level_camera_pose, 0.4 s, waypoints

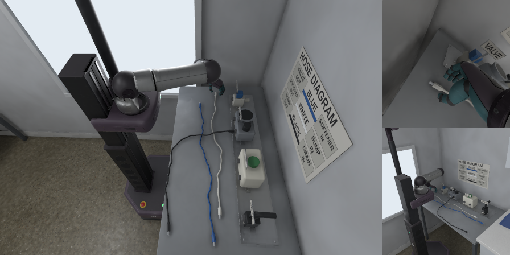R 137 930 1000, 0 100 2, 98 0 -18, 44, tips 15 17 124, 21 77 125, 4 76 125, -12 77 122, -28 79 109. Base. Camera 975, -3 80 60, 100 4 0
R534733500500600502598500482044t500500500i500500500m500500500r500500500l500500500 B500500500

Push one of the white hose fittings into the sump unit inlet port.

R534740500500600502598501483031t500507500i500492500m500492500r500492500l500493500
